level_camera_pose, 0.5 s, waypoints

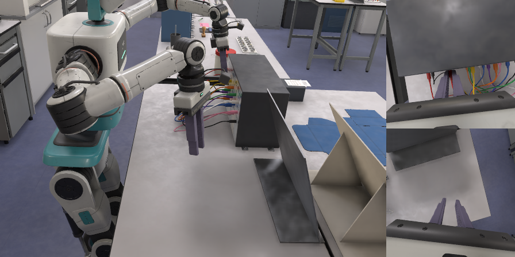R 38 520 838, 13 99 -6, -39 0 -92, 30. L 168 556 1515, 19 98 1, 3 0 -100, 11. Base. Camera 1593, 3 48 87, 100 -5 0
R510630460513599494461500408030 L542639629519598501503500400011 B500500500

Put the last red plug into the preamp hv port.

L544639629521598501503500400000
